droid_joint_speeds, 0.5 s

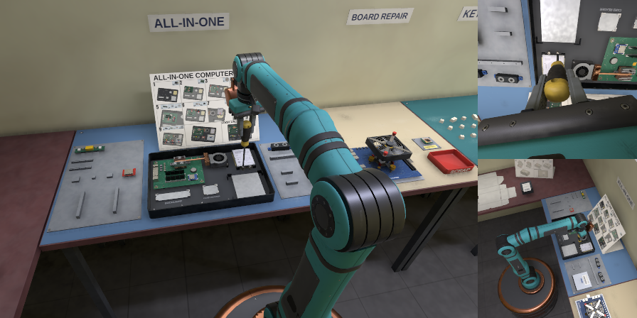R joints -12 -9 104 0 85 -11, 550 108 186, 0 0 -100, -39 92 0, 31. Camera -293 213 786, 75 -8 -65, -7 -100 3

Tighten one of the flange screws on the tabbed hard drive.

[0.01, 0.01, -0.01, -0.01, 0.00, -2.08, 0.81]
